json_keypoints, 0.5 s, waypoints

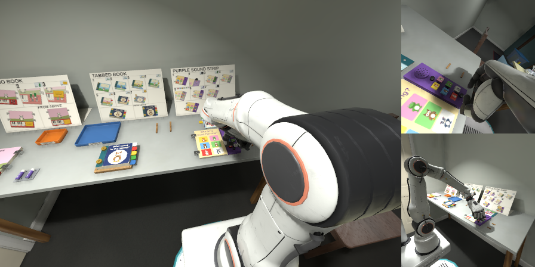R 480 -128 62, 5 -1 -100, -2 -100 1, 10, tips 24 44 154, 25 89 156, 9 62 105, -14 57 94, -30 56 85. Base. Camera 22 141 639, 70 -13 -70, -19 -98 0
{"arm": {"points": [474.5, -126.2, 181.5, 480.7, -112.9, 61.5, 480.2, -142.7, 61.9], "thumb": [24.4, 44.3, 154.3], "index": [24.8, 89.2, 156.3], "middle": [9.2, 61.6, 105.0], "ring": [-14.1, 57.0, 93.7], "little": [-29.9, 55.6, 84.7]}, "base": [0.0, 0.0, 0.000]}

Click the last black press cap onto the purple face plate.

{"arm": {"points": [438.3, -116.9, 239.1, 479.5, -103.1, 124.5, 477.9, -152.1, 128.7], "thumb": [22.4, 31.3, 156.3], "index": [22.8, 102.2, 158.3], "middle": [9.1, 61.9, 104.9], "ring": [-14.2, 57.0, 93.2], "little": [-29.9, 55.6, 84.3]}, "base": [0.6, 0.4, 0.000]}
